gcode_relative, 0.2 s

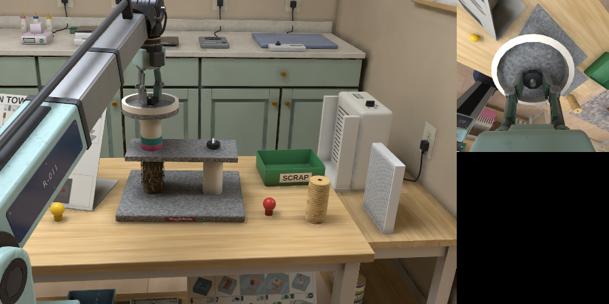R 800 -208 1022, 0 0 -100, 60 -80 0, 34. Base. Camera -460 -279 1405, 91 -10 -39, -10 -99 3

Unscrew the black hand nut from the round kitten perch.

G91 G1 X0.1 Y0.2 Z0.3 A0.0 B0.0 C23.9 S0.9
